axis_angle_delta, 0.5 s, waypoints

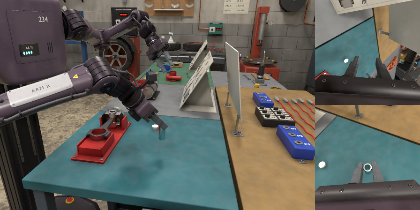R 559 94 123, 46 50 -73, 74 -67 1, 21. L 424 431 242, 63 -23 -74, 74 -9 66, 41. Base. Camera 838 -504 438, -42 84 -35, 89 45 1

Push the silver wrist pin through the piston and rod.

right position: -18.9 6.1 3.4; rotation: 0.00 0.02 1.00 22.1; gripper: 0.8
left position: 0.0 0.0 -0.1; rotation: 0.17 0.74 0.65 0.1
